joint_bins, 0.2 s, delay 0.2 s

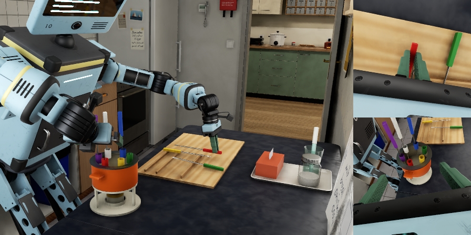R joints -13 127 14 98 1 74 62, 425 -287 1031, -26 82 -52, 95 30 0, 110. L joints 89 54 -72 85 -110 72 27, 587 370 808, 22 -4 -97, -6 -100 3, 11. Torso joints 413. Base. Camera 963 -1102 1369, -34 90 -27, 93 36 2

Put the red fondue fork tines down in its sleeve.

128 128 128 128 128 128 128 255 129 122 137 138 143 126 120 15 128 128 128 128
